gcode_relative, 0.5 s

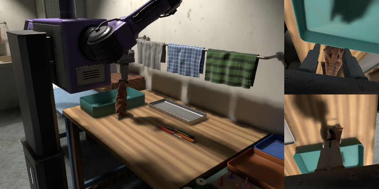R 333 54 230, 0 0 -100, -100 1 0, 2. L 314 251 171, 0 -42 -91, 100 0 0, 49. Base. Camera -330 -939 536, 58 75 -32, 79 -62 -1

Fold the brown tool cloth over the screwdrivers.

T1 G91 G1 X-0.5 Y-28.3 Z-44.9 A0.0 B0.0 C0.0 S3.5
